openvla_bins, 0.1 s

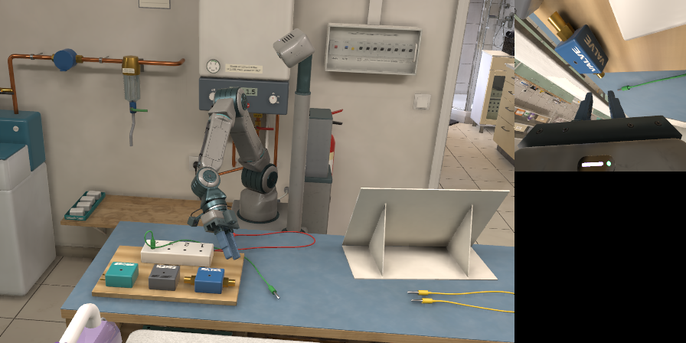R -68 223 1481, 35 85 -38, 48 18 86, 28. Base. Camera 1705, 4 -93 -36

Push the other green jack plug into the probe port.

142 132 136 135 155 118 64 128 128 128
